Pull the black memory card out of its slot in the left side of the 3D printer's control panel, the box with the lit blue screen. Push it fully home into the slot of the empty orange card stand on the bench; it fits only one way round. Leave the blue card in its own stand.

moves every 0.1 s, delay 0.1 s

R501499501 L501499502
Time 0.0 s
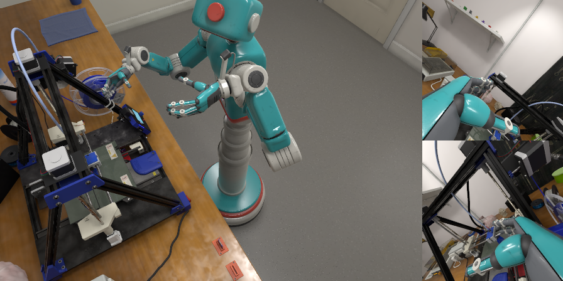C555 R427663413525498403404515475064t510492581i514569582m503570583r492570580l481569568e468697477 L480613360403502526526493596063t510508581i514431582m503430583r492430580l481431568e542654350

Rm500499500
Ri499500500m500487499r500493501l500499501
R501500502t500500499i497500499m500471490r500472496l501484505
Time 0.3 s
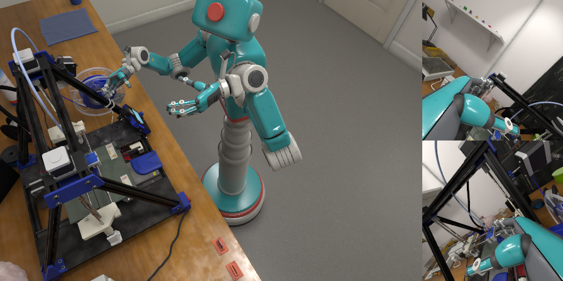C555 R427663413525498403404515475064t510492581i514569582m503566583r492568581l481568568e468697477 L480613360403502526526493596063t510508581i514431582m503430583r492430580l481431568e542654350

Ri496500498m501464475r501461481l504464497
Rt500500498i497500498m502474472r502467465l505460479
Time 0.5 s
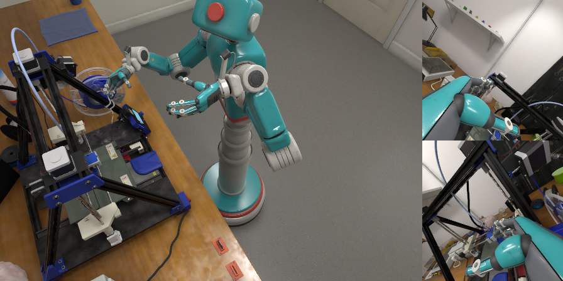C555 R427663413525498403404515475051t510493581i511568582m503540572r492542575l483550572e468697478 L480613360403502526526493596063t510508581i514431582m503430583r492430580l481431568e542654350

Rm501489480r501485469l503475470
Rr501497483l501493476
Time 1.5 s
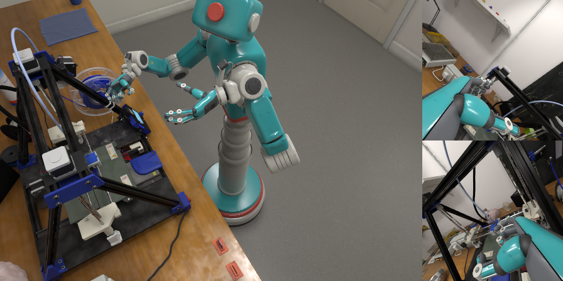C555 R433667403539510409409515463023t510508572i510552573m504529549r493527543l486525540e465694473 L478618358404497529528469591063t510508581i514431582m503430583r492430580l481431568e541658350

R533517463518480508500t501510500i501490500e484479487 L493526493532503498500
R535519467519479510500t501507500i501495500e483475487 L493527494533503497500
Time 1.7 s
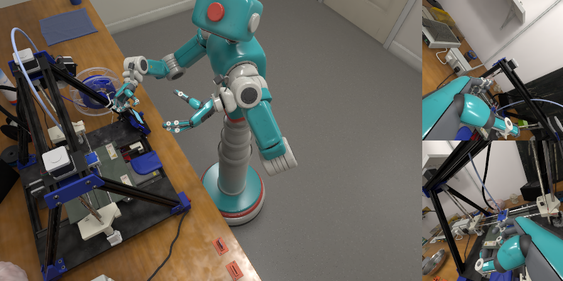C555 R442672392554529421416517449010t511516572i511544573m504529549r493527543l486525540e462690470 L476625355405491530530443577063t510508581i514431582m503430583r492430580l481431568e540662350

R534521472520480511500t500502500i500497500e483471486 L493527496534502497500
R532522477520481512500e488473482 L494528498534501496500
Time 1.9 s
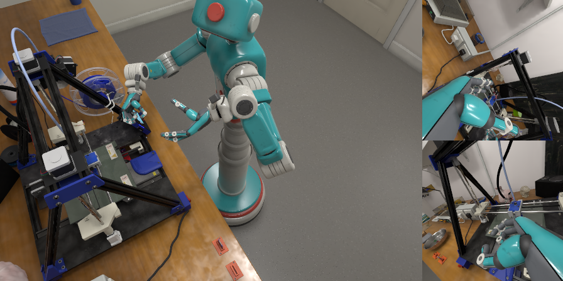C555 R450678386562545435423519439008t511518572i511543573m504529549r493527543l486525540e458684468 L474631354405486528529424559063t510508581i514431582m503430583r492430580l481431568e539666351

R529523484520482513500t500501500i500499500 L495528499534501495500
R526524489521483514500t500500499i500499500 L495528500533501495500
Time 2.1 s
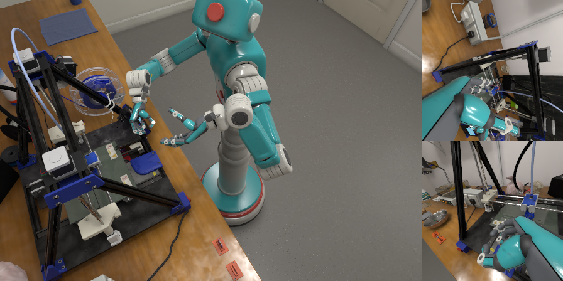C555 R454682384564556447428521434008t511518572i511542573m504529549r493527543l486525540e456680463 L473636354405484526526414543063t510508581i514431582m503430583r492430580l481431568e539669351

R522524493521483515500t500505498i501493497m500500499l500500499 L496527502533500495500
R518524497521484515500t500501500i500499500m501500500l501500500 L497527504533500494500
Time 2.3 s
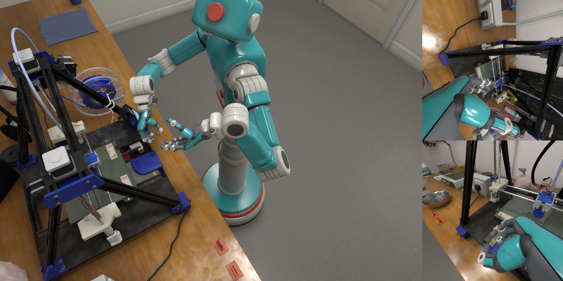C555 R459688382563570466434524429006t511519572i512541573m504529549r493527543l486525539e456676458 L472642354404482521523405520063t510508581i514431582m503430583r492430580l481431568e539673352

R513523502521485515500i500501500m500500501 L498527505533500493500
R508522505521486516500m500500501e502480481 L499526506533500492500
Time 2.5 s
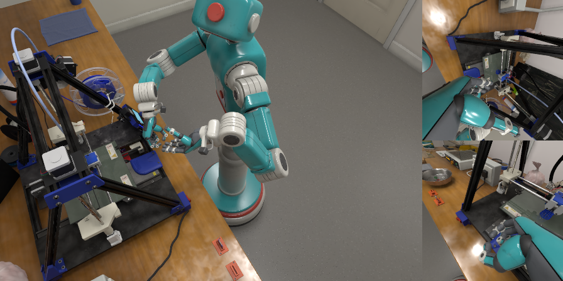C555 R462695383555583490441531425005t511520572i512541573m504529549r493527543l486525539e457673454 L471650354403483516515402489063t510508581i514431582m503430583r492430580l481431568e538677354

R503520508522488517500e501472484 L500525507533499492500
R497517512522489518500e503472483 L500524508533499492500
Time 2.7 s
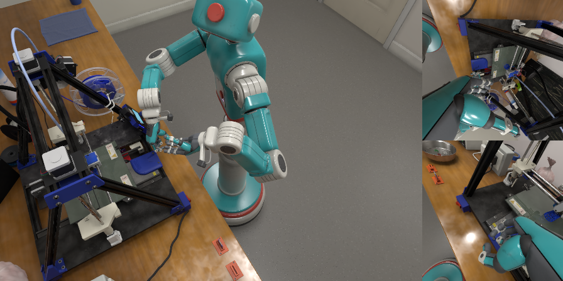C555 R462698384547588505443535426006t511520572i512541573m504529549r493527543l486525539e457667450 L471654355402485512511405471063t510508581i514431582m503430583r492430580l481431568e538681355

R492513515522490518500e507481482 L500523510533499491500
R487510516522492518500e509487483 L501522511533499490500
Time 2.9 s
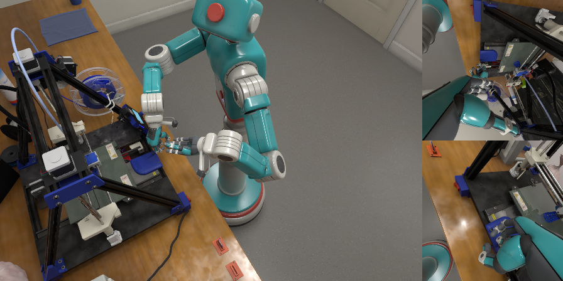C555 R459702389531591528443541428006t511520572i512542573m504529549r493527543l486525539e458663447 L471661357401491507503418443063t510508581i514431582m503430583r492430580l481431568e539684357

R483506518522493519500e509491485 L502521511532500490500
R480501519523494519500e510492487 L503520512532500490500
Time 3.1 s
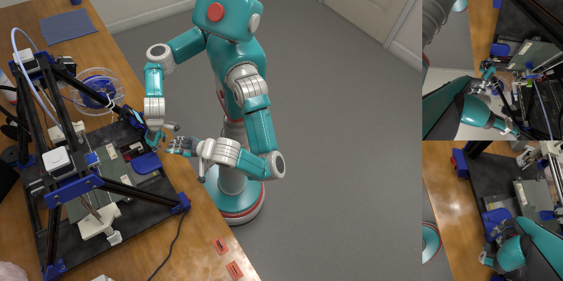C555 R454703393516588544441545433006t511520572i512542573m504529549r493527543l486525539e460661444 L471666359400498506497434425063t510508581i514431582m503430583r492430580l481431568e539687359

R477495520523496519500 L503519513532500489500
R475489521522498520500 L504518513532500488500
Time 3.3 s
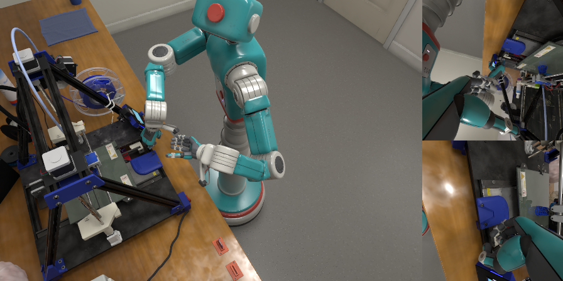C555 R450702396506583556437547438006t511520572i512542573m504529549r493527543l486525539e462659441 L472669361400503506493450414063t510508581i514431582m503430583r492430580l481431568e540690361

R476485520520499519500e508496491 L504516514532500488500
R478483518517500516500 L505515514531501488500
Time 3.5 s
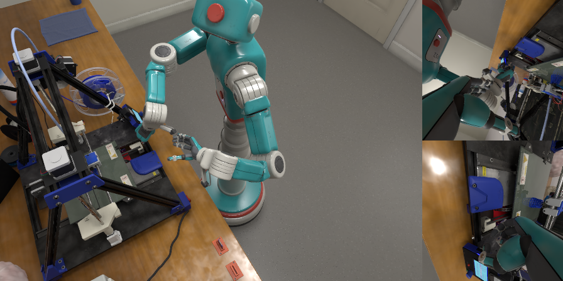C555 R443698402493570571430547446006t511520572i512542573m504529549r493527543l486525539e463657440 L473674365401513509489479403063t510508581i514431582m503430583r492430580l481431568e541692364

R483483515514501513500 L505513513530502489500
R487483512511501512500 L505511513528501489500
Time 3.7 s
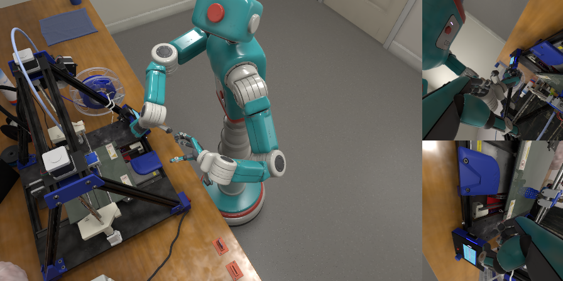C555 R439694404487562577425545452006t511520572i512542573m504529549r493527543l486525539e464656439 L474677367403519514487502401063t510508581i514431582m503430583r492430580l481431568e542694366

R491487509507501508500 L504509511523501490500
R495492506504501505500e503503497 L504506509519502493500
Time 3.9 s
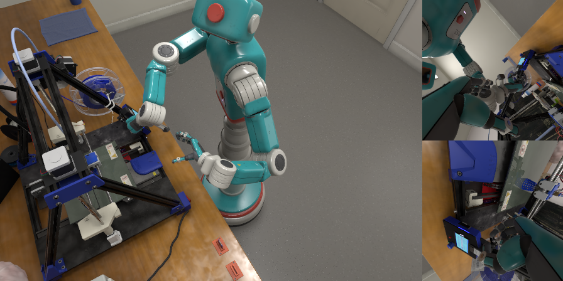C555 R438692406485558580423543454006t511520572i512542573m504529549r493527543l486525539e464654438 L474679369404523517487516402063t510508581i514431582m503430583r492430580l481431568e543696368

R498496504502501503500e502507499 L503504507513501495500
R500498503e502502497 L502502505508501497500
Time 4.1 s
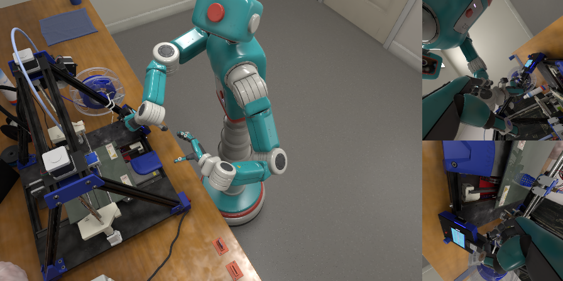C555 R437691406484556581421542455006t511520572i512542573m504529549r493527543l486525539e464656438 L475680371406526521487528405063t510508581i514431582m503430583r492430580l481431568e544697369

Re502500498 L502500503504501498500
hold
